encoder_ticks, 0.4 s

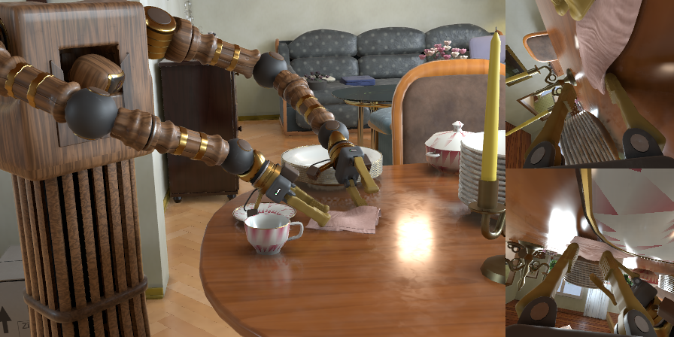R joints 69 -17 72 50 25 31 71, 558 239 25, 62 51 -59, -64 77 0, 36. L joints 51 61 102 80 -35 -10 -166, 599 345 40, 76 -45 -47, -41 24 -88, 50. Torso joints 398. Camera 1317 -727 450, -68 69 -26, 72 69 -4
2834,1859,2866,2618,2334,2406,2859,36,2629,2741,3213,2961,1655,1939,162,50,398

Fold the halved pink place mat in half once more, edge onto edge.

2830,1857,2864,2611,2332,2401,2859,36,2624,2737,3220,2956,1656,1937,158,50,398
